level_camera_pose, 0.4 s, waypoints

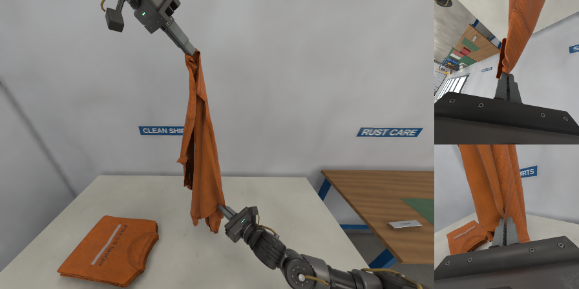R 21 515 394, -64 10 76, 76 -4 65, 4. L -71 -14 447, 59 72 36, -59 9 80, 3. Base. Head 2 30. Camera 854, 0 50 87, 100 0 0
R505629348436510576576496565004 L482497362559572536441509580003 B500500500 E500500

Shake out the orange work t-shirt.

R507628348435511575576495565002 L482496362559572537441508580003
